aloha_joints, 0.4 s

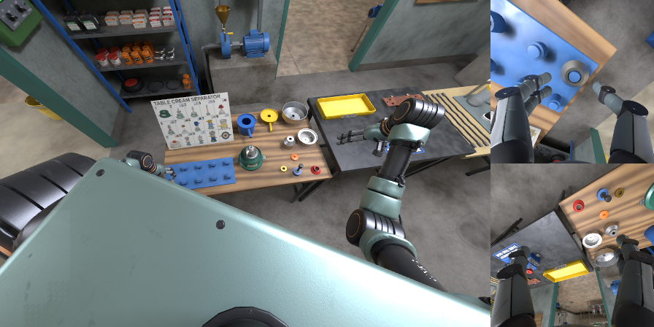R joints 31 5 91 7 -106 -95, 607 -261 367, 27 3 -96, -9 100 0, 126, tips 0 -75 146, 12 74 147, -12 74 147. L joints -28 48 80 54 -55 -39, 249 537 84, 2 -1 -100, -87 50 -2, 63, tips 0 41 146, 12 -39 147, -12 -40 147. Torso joints 922. Base. Camera 111 25 903, 42 17 -89, 37 -93 0
[-0.482, 0.845, 1.405, 0.935, -0.967, -0.676, 0.50, 0.000, 0.041, 0.146, 0.012, -0.039, 0.147, -0.012, -0.040, 0.147, 0.534, 0.090, 1.591, 0.120, -1.851, -1.649, 1.00, 0.000, -0.075, 0.146, 0.012, 0.074, 0.147, -0.012, 0.074, 0.147, 0.922, 0.000, 0.000, 0.000]

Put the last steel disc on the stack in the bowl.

[-0.436, 0.792, 1.316, 0.915, -0.951, -0.745, 0.50, 0.000, 0.040, 0.146, 0.012, -0.038, 0.147, -0.012, -0.039, 0.147, 0.534, 0.090, 1.592, 0.119, -1.852, -1.650, 1.00, 0.000, -0.075, 0.146, 0.012, 0.074, 0.147, -0.012, 0.074, 0.147, 0.922, 0.000, 0.000, 0.000]
